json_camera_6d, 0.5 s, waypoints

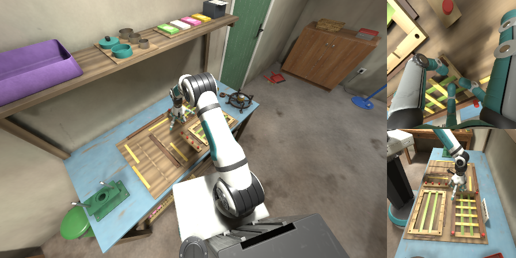R -106 -75 1044, 0 58 81, -68 -59 42, 30, tips 0 -23 132, 112 -36 129, 14 19 132, -13 19 132, -112 -36 129. Base. Camera 881, 0 -58 -82
{"arm": {"position": [-0.106, -0.075, 1.044], "rotation": [-0.729, 0.555, -0.400, -0.684, -0.592, 0.425], "gripper": 0.030, "thumb": [0.000, -0.023, 0.132], "index": [0.112, -0.036, 0.129], "middle": [0.014, 0.019, 0.132], "ring": [-0.013, 0.019, 0.132], "little": [-0.112, -0.036, 0.129]}, "base": [0.000, 0.000, 0.000]}

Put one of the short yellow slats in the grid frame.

{"arm": {"position": [-0.279, -0.056, 1.063], "rotation": [-0.742, 0.547, -0.388, -0.670, -0.609, 0.425], "gripper": 0.030, "thumb": [0.000, -0.023, 0.132], "index": [0.113, -0.036, 0.129], "middle": [0.014, 0.019, 0.132], "ring": [-0.013, 0.018, 0.132], "little": [-0.112, -0.036, 0.129]}, "base": [0.000, 0.000, 0.000]}
